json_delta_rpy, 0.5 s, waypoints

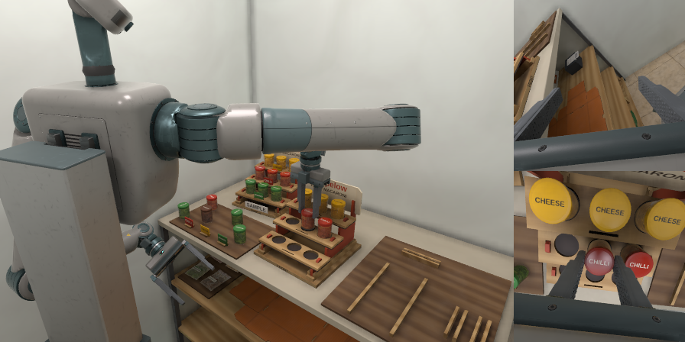R 489 -376 1043, 0 0 -100, -36 -93 0, 47. L 209 -79 869, -15 -89 -44, -78 38 -50, 128. Base. Camera -537 -611 1629, 85 35 -38, 37 -93 -2

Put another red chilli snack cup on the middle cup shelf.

{"right": {"position": {"x": 0.4, "y": -0.2, "z": -11.6}, "grip": 0.33}, "left": {"rotation": {"roll": -0.1, "pitch": 0.1, "yaw": 0.0}}, "base": {"forward": 0.1, "left": 0.1, "turn_left": 0.0}}
